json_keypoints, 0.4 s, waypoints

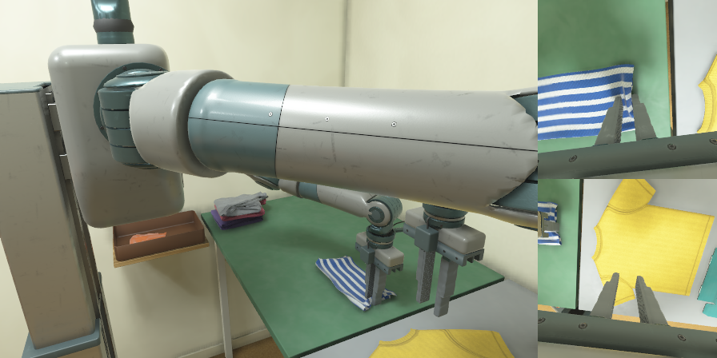R 515 -334 972, 0 0 -100, 0 -100 0, 31. L 587 -93 794, 0 4 -100, 1 -100 -4, 17. Base. Camera 33 -731 1414, 36 87 -33, 92 -39 -3
{"right": {"points": [515.1, -334.2, 1091.6, 515.3, -309.0, 971.6, 515.4, -359.6, 971.7]}, "left": {"points": [587.7, -98.5, 913.4, 587.3, -112.1, 792.7, 587.0, -74.7, 794.3]}, "base": [0.0, 0.0, 0.000]}

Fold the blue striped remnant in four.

{"right": {"points": [515.4, -334.1, 1091.5, 515.6, -309.0, 971.4, 515.7, -359.6, 971.5]}, "left": {"points": [587.8, -92.0, 910.2, 587.1, -98.9, 789.7, 586.9, -72.4, 791.1]}, "base": [0.0, 0.1, 0.000]}
